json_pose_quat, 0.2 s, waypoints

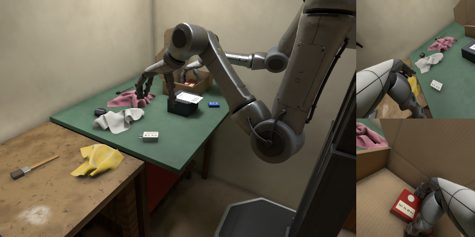R 655 -340 828, 0 0 -100, 100 0 0, 80, tips 11 3 134, 25 99 135, 7 99 135, -11 99 131. L 480 260 1013, 0 0 -100, -100 0 0, 104, tips 9 10 133, 25 -112 135, 6 -113 135, -11 -113 131. Base. Camera 82 859 1350, 41 -76 -50, -87 -49 3
{"right": {"position": [0.655, -0.340, 0.828], "rotation": [0.000, 0.706, 0.708, 0.000], "gripper": 0.080, "thumb": [0.011, 0.003, 0.134], "index": [0.025, 0.099, 0.135], "middle": [0.007, 0.099, 0.135], "ring": [-0.011, 0.099, 0.131]}, "left": {"position": [0.480, 0.260, 1.013], "rotation": [0.001, 0.707, -0.707, -0.001], "gripper": 0.104, "thumb": [0.009, 0.010, 0.133], "index": [0.025, -0.112, 0.135], "middle": [0.006, -0.113, 0.135], "ring": [-0.011, -0.113, 0.131]}, "base": [0.000, 0.000, 0.000]}

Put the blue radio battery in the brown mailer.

{"right": {"position": [0.655, -0.340, 0.834], "gripper": 0.078, "thumb": [0.011, 0.005, 0.134], "index": [0.024, 0.098, 0.135], "ring": [-0.011, 0.097, 0.131]}, "left": {"position": [0.480, 0.259, 1.013], "middle": [0.007, -0.113, 0.135]}}
